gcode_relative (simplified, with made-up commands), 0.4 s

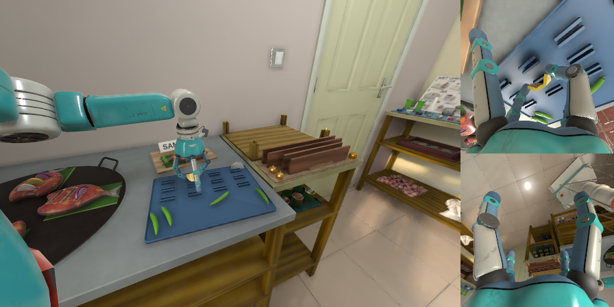R 301 -379 423, 0 0 -100, 0 100 0, 126, tips 0 -73 123, 72 0 123, 0 72 123, -72 0 123. L 411 434 36, 0 1 -100, 89 -47 0, 37, tips 0 25 123, 87 0 116, 0 -25 123, -86 0 116. Base. Head 40 27. Camera 146 59 333, 68 57 -45, 64 -77 0

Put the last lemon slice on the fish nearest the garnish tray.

T2 G91 G1 X-21.5 Y-66.0 Z9.2 A-0.3 B0.3 C-1.8 S37.4
T2 M100 (index) 3.3 0.0 -3.0
T2 M100 (ring) -3.7 0.0 -2.9
